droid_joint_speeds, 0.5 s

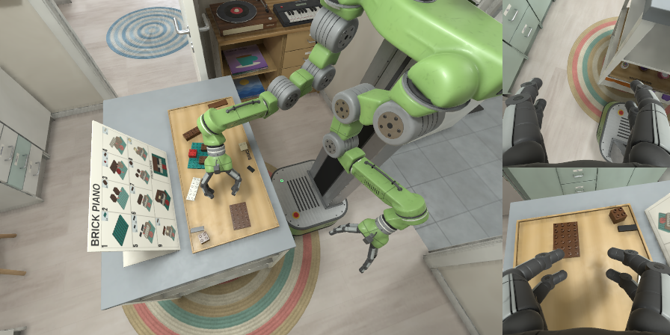R joints -19 3 71 30 66 -102 62, 549 120 78, 10 63 -77, 99 -15 0, 60, tips 18 -38 139, 18 38 139, -18 39 140, -18 -38 139. L joints 100 -60 56 109 75 -123 56, 168 421 -10, 52 16 -84, 27 -96 -2, 126, tips 18 74 147, 18 -74 147, -18 -74 147, -18 74 147. Torso joints 646. Base. Camera 547 442 835, -15 -46 -88, -96 29 1

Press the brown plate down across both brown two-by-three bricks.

[-0.34, 0.13, -0.18, -0.05, -0.17, 0.27, 0.00, 0.52, 0.000, 0.000, 0.000, 0.000, 0.000, 0.000, 0.000, 0.000, 0.000, 0.000, 0.000, 0.000, 0.00, 0.00, 0.00, 0.00, 0.00, 0.00, 0.00, 0.00, 0.000, 0.000, 0.000, 0.000, 0.000, 0.000, 0.000, 0.000, 0.000, 0.000, 0.000, 0.000, 0.000, 0.000, 0.000, 0.000]
